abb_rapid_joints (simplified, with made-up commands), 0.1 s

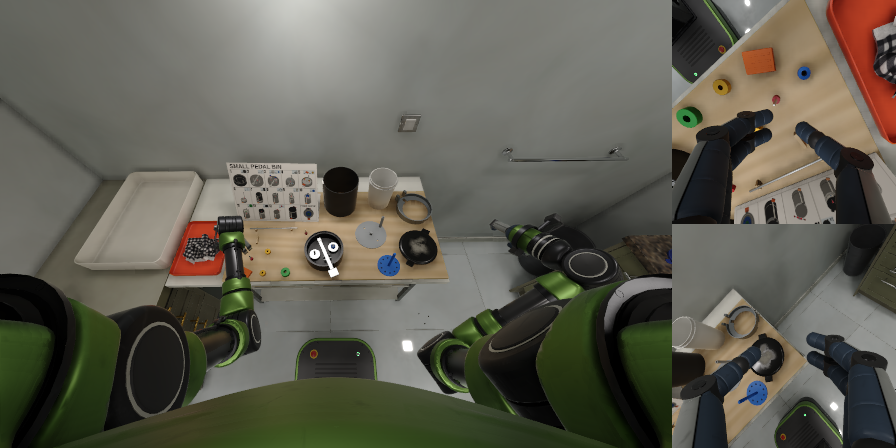R joints 58 2 131 61 -100 92, 424 -500 1242, 56 -26 -79, -63 -75 -20, 50, tips 0 -34 146, 12 33 147, -12 33 147. L joints 18 7 86 -22 -62 -142, 528 398 957, -3 -3 -100, 64 77 -5, 25, tips 0 21 146, 12 -20 147, -12 -20 146. Torso joints 830. Base. Head 0 58. Camera 102 0 1822, 53 0 -85, 0 -100 0
T_ROB_R: MoveAbsJ [57.9,1.7,131.4,60.8,-100.3,92.1], v10, fine, tool0;
T_ROB_R: g_MoveTo 49.9;
T_ROB_R: Set_thumb [0.0,-34.3,145.7];
T_ROB_R: Set_index [11.5,32.7,146.8];
T_ROB_R: Set_middle [-11.5,32.7,146.8];
T_ROB_L: MoveAbsJ [17.8,7.2,85.7,-21.9,-61.8,-142.2], v10, fine, tool0;
T_ROB_L: g_MoveTo 24.6;
T_ROB_L: Set_thumb [0.0,21.4,145.6];
T_ROB_L: Set_index [11.5,-20.3,146.9];
T_ROB_L: Set_middle [-11.5,-20.3,146.4];
Set_torso [830.2];
Set_base [0.0,0.0,0.0];
Set_head [0.0,58.0];

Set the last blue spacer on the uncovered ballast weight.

T_ROB_R: g_MoveTo 50.2;
T_ROB_R: Set_thumb [0.0,-34.3,145.1];
T_ROB_R: Set_index [11.5,33.4,146.7];
T_ROB_R: Set_middle [-11.5,33.4,146.7];
T_ROB_L: MoveAbsJ [21.3,9.2,79.7,-23.8,-58.5,-139.4], v300, fine, tool0;
T_ROB_L: g_MoveTo 25.0;
T_ROB_L: Set_thumb [0.0,21.6,145.7];
T_ROB_L: Set_index [11.5,-20.4,146.9];
T_ROB_L: Set_middle [-11.5,-21.0,146.3];
